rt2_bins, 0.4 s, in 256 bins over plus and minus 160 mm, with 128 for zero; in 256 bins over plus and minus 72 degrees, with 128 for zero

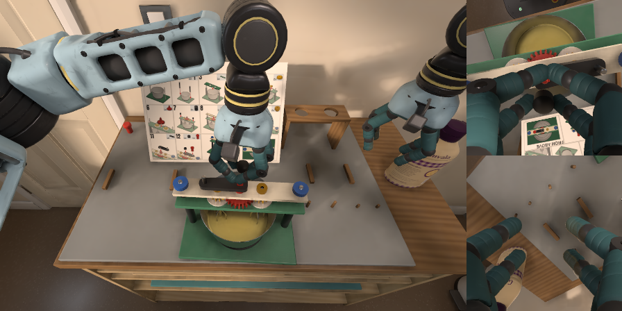R 420 -301 1113, 1 0 -100, 64 77 1, 40, tips 19 -28 131, 19 28 132, -19 28 131, -19 -28 131. L 359 -13 1112, -14 4 -99, 26 97 0, 0, tips 19 8 127, 19 -3 125, -19 -16 130, -19 15 130. Base. Head 0 50. Camera 131 -2 1430, 64 0 -77, 0 -100 0

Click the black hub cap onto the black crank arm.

0 128 128 128 128 128 128 163 128 128 128 128 128 128 128 128 128 128 128 128 128 128 128 128 128 128 242 128 132 130 128 123 131 128 122 131 128 134 132 128 128 128 128 128
